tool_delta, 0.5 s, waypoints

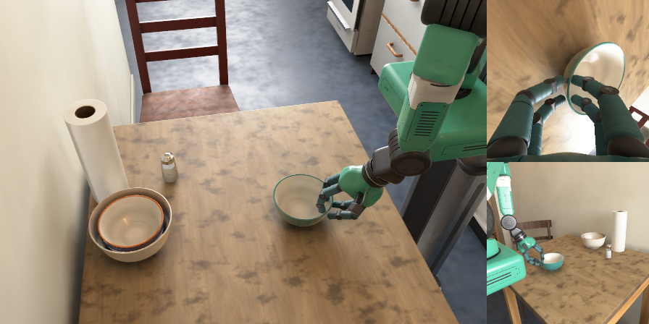R 199 788 628, -43 88 18, -82 -47 34, 8, tips 18 -12 147, 18 12 147, -18 12 147, -18 -12 147. Camera 841, 0 72 70, 100 0 0

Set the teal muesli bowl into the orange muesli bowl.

R500500499500500501492t500523488i500465480m500465480r500534481
